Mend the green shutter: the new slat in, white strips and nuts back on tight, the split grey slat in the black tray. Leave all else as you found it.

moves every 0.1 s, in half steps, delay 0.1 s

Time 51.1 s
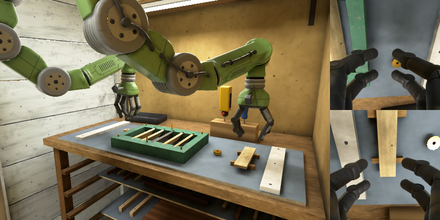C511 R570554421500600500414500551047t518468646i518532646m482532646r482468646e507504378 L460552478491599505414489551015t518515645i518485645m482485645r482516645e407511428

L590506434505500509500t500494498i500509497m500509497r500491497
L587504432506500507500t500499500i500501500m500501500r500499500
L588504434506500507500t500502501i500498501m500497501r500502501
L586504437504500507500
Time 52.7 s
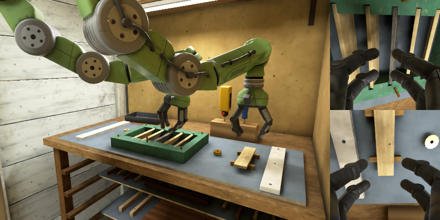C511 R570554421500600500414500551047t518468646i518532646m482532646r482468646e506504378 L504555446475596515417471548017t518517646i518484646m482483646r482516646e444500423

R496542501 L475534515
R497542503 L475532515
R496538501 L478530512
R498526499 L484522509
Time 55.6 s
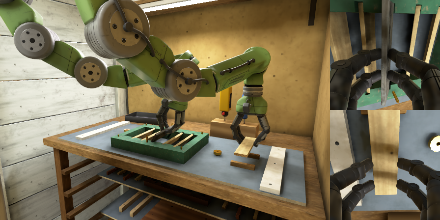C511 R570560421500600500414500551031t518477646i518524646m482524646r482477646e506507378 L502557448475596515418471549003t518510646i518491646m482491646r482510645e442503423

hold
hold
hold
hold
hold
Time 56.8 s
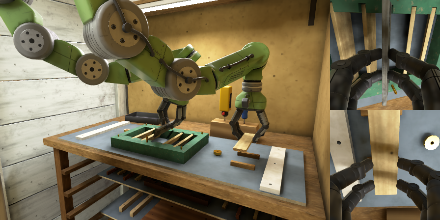C511 R568556422500600500414500551031t518477646i518524646m482524646r482477646e505507378 L503551447475596515418471549003t518510646i518491646m482491645r482510646e443501423

R431452521501500504500 L469446546499524496500
R422452526505500509500 L457468570501536496500
R418460527508500514500 L449490587503544495500
R418466527509500518500 L449502593503546495500
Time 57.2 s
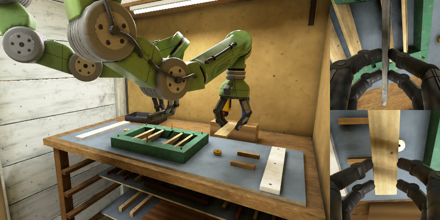C511 R554547427497600503414496551031t518477646i518524646m482524646r482477646e499507378 L497543459482596520429473565003t518510646i518491646m482491645r482510646e437499426

R418470527510498520500 L450504595505546496500
R416472527512498520500 L450504595506548498500
R416474527512500522500 L447502594508548498500
R416472525510500522500 L445502594510546497500
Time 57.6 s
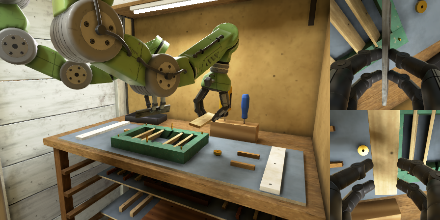C511 R536541433484598511415480549031t518477646i518524646m482524646r482477646e493505376 L487544480493596527455473585003t518510646i518491646m482491645r482510646e426505430

R414472526510500522500 L447502594510546499500
R414472528512500522500 L447502594513546501500
R416474527512500522500 L447504594513546501500
R418474527512500522500 L449504593515546502500
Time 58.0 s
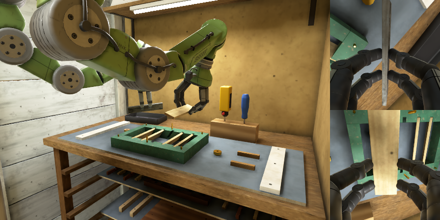C511 R518535439469593519420464547031t518477646i518524646m482524646r482477646e487501374 L476544501504594534487467593003t518510646i518491646m482491645r482510646e416510434

R418472525512500520500 L449504593516546504500
R418472525512500520500 L449504593518544503500
R416474525512498522500 L451504594518542503500
R418474525512498522500 L465508597516538504500
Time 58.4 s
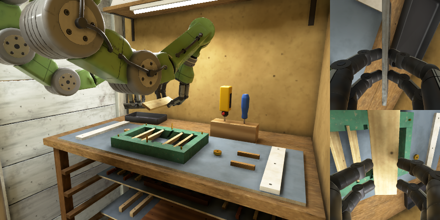C511 R500529445457586526426449544031t518477646i518524646m482524646r482477646e483503372 L465545521515590541518456588003t518510646i518491646m482491645r482510646e410512438

R418474527512500522500 L482516600514530505500
R420474526510500520500 L506524598511518501500
R426476525510500520500 L525528591506508500500
R439480519509500516500 L529524573
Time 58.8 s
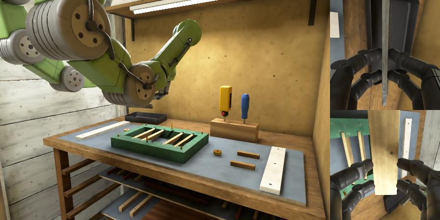C511 R482523451445577532434436539031t518477646i518524646m482524646r482477646e480510373 L463550543521587545536450579003t518510646i518491645m482491645r482510646e410510448

R456484512508500512500e499534511 L527518551e525446545
R476490504e503526510 L515508525
Re504510505
hold
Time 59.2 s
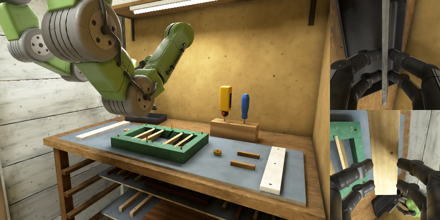C511 R474521454440571536439430536031t518477646i518524646m482524646r482477646e479516374 L468553553521587545536450579003t518510646i518491645m482491645r482510646e415501458

R499498496
hold
hold
R501500498 L501500498
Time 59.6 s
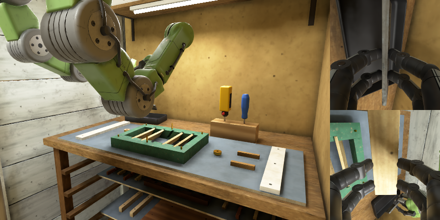C511 R474520454439571536439430536031t518477646i518524646m482524646r482477646e479517374 L468553553521586546536450579003t518510646i518491645m482491645r482510646e415502458

R503502497 L503500497
Lm500513494
L501498496
hold
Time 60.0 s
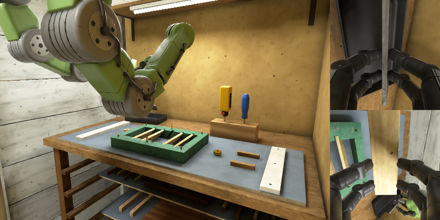C511 R474521454439571536439430536031t518477646i518524646m482524646r482477646e479517374 L468553553521586546536450579003t518510646i518491645m482491645r482510646e415502458

hold
L501516504
L503534510
R499498498 L502546514
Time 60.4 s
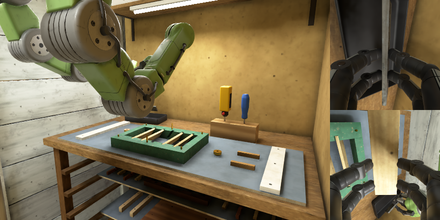C511 R474521454439571536439430536031t518477646i518524646m482524646r482477646e479517374 L469556553521587546536450579003t518510646i518491645m482491645r482510646e415502458

L502546514
L503540510
L502526506500502500500
L501518504
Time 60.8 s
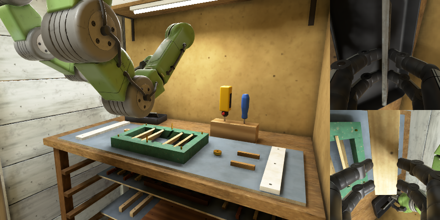C511 R474521454439571536439430536031t518477646i518524646m482524646r482477646e479517374 L469566556521587545536450579003t518510646i518491645m482491645r482510646e417501461

L501516502t500492497i500511496m500510496r500489496
L501510502t500497499i500504499m500503499r500496499
Lt500501500i500499500m500499500r500501500
Li500499500
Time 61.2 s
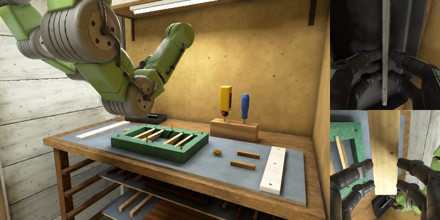C511 R474521454439571536439430536031t518477646i518524646m482524646r482477646e479517374 L470569557521587545537450579004t518511647i518490646m482491646r482511646e418500463

Lt500501500i500498500m500498500r500502500
Lt500502500i500498500m500498500
Lt500505500i500495500m500495500r500504500
Li500495500m500495500
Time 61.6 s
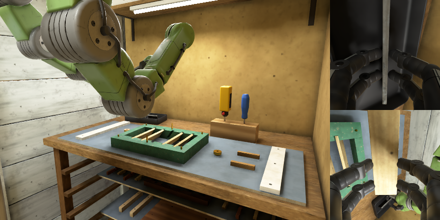C511 R474521454439571536439430536031t518477646i518524646m482524646r482477646e479517374 L470569557521587545537450579009t518513647i518488646m482488646r482513646e418500463

Lr500503500
Lm500497501
L497496497t500501500
Li500499501r500501501
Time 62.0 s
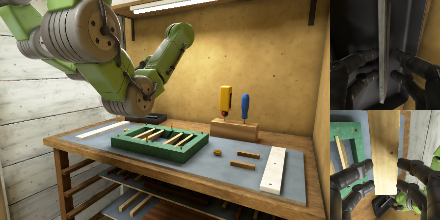C511 R474521454439571536439430536031t518477646i518524646m482524646r482477646e479517374 L470569557521587545537450579017t518517647i518483646m482483646r482516646e418500463

Lr500501500
Lr500501500
hold
hold
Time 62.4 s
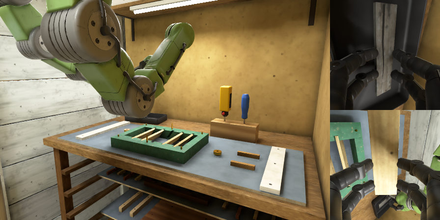C511 R474521454439571536439430536031t518477646i518524646m482524646r482477646e479517374 L469569557521587545537450579019t518518647i518482647m482483647r482517646e418501463

hold
L497480490
L493462483
L490448480
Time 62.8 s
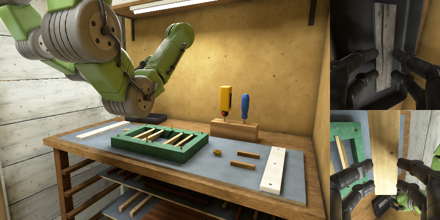C511 R474521454439571536439430536031t518477646i518524646m482524646r482477646e479517374 L469566556521587545537450579019t518518647i518482647m482483647r482518646e417501462

L489438476
L484426465
L478424450
L470436429498496499500
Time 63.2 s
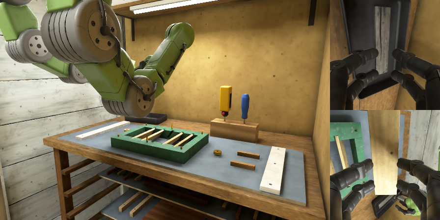C511 R474521454439571536439430536031t518477646i518524646m482524646r482477646e479517374 L466552550521586546537450578019t518518647i518483647m482483647r482518646e414503456

L465454410493494496500t500501500i500498500m500498500r500501500
L468464401484486488500
L479466400476478482500t500501500
Re501502502 L487466402466472476500r500501500e475494461
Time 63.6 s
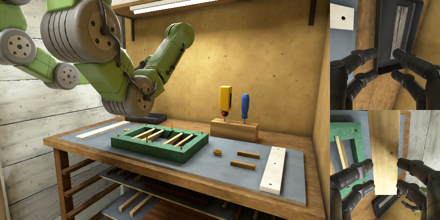C511 R474521453439571536439430536031t518477646i518524646m482524646r482477646e479517374 L460542531524588541527453584021t518518647i518481647m482481647r482518646e407507443

L493464400459468472500
L493462400455464473500
L493464400454462475500
L495464398454464477500
